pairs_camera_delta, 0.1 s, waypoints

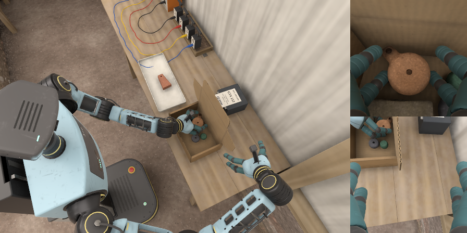R 252 136 871, -11 -29 95, 94 -34 0, 112, tips 19 -66 131, 19 66 131, -19 66 131, -19 -66 131. L 111 24 1153, 70 -11 71, 50 79 -36, 63, tips 19 40 131, 19 -39 131, -19 -32 131, -19 32 131. Base. Camera 1101, -1 -41 -91

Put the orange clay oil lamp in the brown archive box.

R: position x=+0 y=+0 z=+0 rotation rx=-0.1 ry=+0.0 rz=+0.0 middle middle_x=+0 middle_y=+0 middle_z=+0 | L: position x=-1 y=+1 z=+3 rotation rx=-0.1 ry=+0.0 rz=+0.3 grip=+2 thumb thumb_x=+0 thumb_y=+1 thumb_z=+0 index index_x=+0 index_y=-2 index_z=+0 middle middle_x=+0 middle_y=-2 middle_z=+0 ring ring_x=+0 ring_y=+3 ring_z=+0 | base forward=+0 left=-1 turn_left=+0.0
